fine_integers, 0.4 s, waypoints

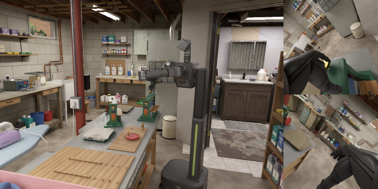R 543 -440 386, 14 13 -98, 93 32 17, 80, tips 13 -7 104, 17 86 105, 3 85 105, -11 86 102, -23 85 87. L 438 -66 246, 0 0 -100, -70 72 0, 45, tips 12 -2 105, 15 -83 104, 5 -36 62, -9 -34 55, -18 -33 50. Base. Camera -489 1894 667, 47 -86 -20, -88 -48 2
54282,-43952,38626,17859,25237,2919,8016,1260,-706,10431,1741,8612,10503,325,8528,10517,-1099,8641,10202,-2339,8492,8697,43761,-6619,24551,-11810,29102,-35,4534,1228,-160,10451,1545,-8265,10447,520,-3643,6206,-874,-3417,5535,-1817,-3267,4992,0,0,0

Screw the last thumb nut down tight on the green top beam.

54160,-43833,38724,17861,25239,2891,8060,1266,-766,10437,1736,8608,10504,330,8584,10515,-1095,8659,10198,-2340,8495,8694,46291,-5016,24519,-11904,29076,36,3962,1220,-172,10453,1237,-6991,10569,521,-3665,6199,-878,-3424,5533,-1791,-3264,5007,-43,-21,-7
